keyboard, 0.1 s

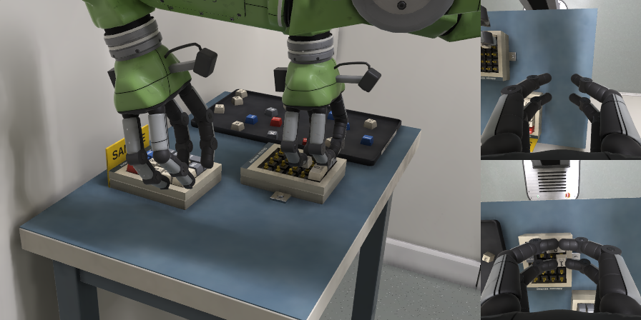R 118 400 807, 13 99 -6, -44 0 -90, 0, tips 18 -10 128, 18 5 126, -18 14 131, -18 -13 130. L -59 350 685, 32 95 -4, -42 11 -90, 30, tips 18 23 146, 18 -23 147, -18 -23 147, -18 23 147. Base. Camera 452, 1 44 90, 100 -2 0

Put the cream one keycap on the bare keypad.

R> f2 L> x1
